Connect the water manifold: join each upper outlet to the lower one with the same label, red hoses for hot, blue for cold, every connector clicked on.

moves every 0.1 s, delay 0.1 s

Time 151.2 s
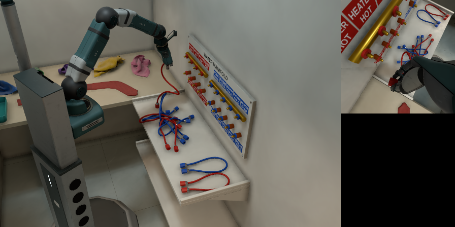C536 R500742705505568574522571433015t511532626i522562627m502561627e433645628

R515540485499507502500
R522530493500506501500
R527519499500505500500
R524509503500504500500
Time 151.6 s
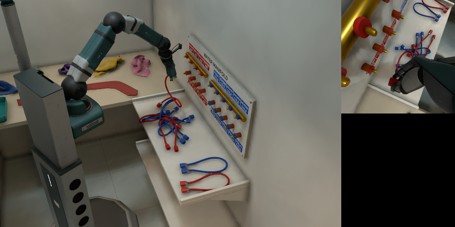C536 R507757700511568572514571431015t511532626i522562627m502561627e440651631

R518502504
R509499503500501500500
R503499501
hold
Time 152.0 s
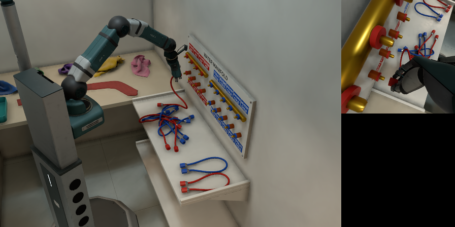C536 R514758702512568572512571431015t511532626i522562627m502561627e444657633

hold
hold
R505499501502504500500
R509498503503508499500
R511499504
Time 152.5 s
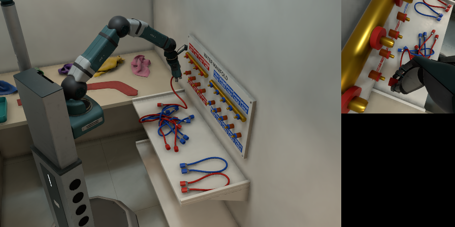C536 R514758702514568572511572431015t511532626i522562627m502561627e444657633

R510500504
R509500503500501501500
R509499503499502502500
R511498505498503503500
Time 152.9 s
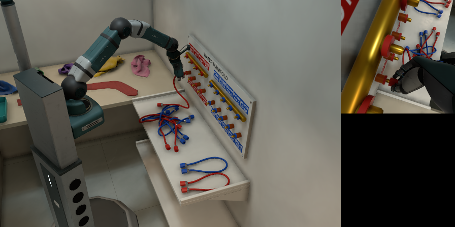C536 R518758703518567573507573432015t511532626i522562627m502561627e446659634

R512499506498504504500
R512498507498505503500
R513498507499504502500
Rt515505499
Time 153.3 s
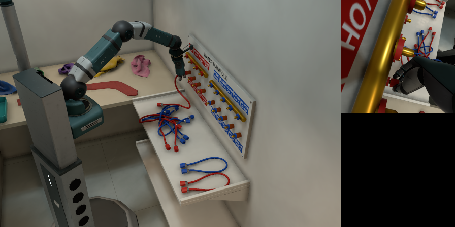C536 R520757704517570569500570429014t507534625i522562627m501564627e448664636

R508499505t522507497
Rt527510495
Rt527518491
R508497504t520524489
